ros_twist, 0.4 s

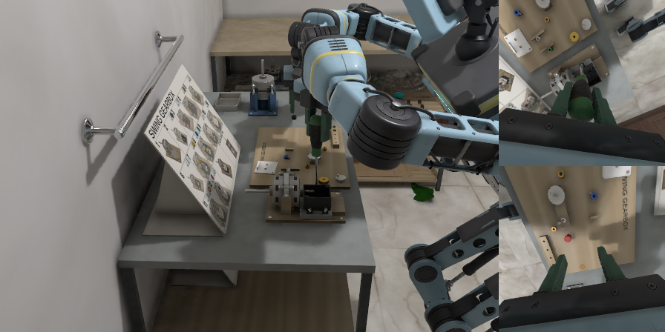R 482 -269 126, 0 0 -100, 100 -6 0, 52. L 473 22 194, -1 1 -100, -68 74 1, 33. Base. Camera 596 1053 721, 3 -86 -51, -100 -1 -3

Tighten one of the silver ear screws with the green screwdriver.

right_twist: {linear: {x: 0.000, y: 0.000, z: 0.000}, angular: {x: 0.00, y: 0.00, z: 0.00}}
right_gripper: {position: 0.052}
left_twist: {linear: {x: -0.001, y: -0.001, z: 0.002}, angular: {x: 0.03, y: -0.01, z: 2.17}}
left_gripper: {position: 0.000}
cmd_vel: {linear: {x: 0.000, y: 0.000}, angular: {z: 0.000}}
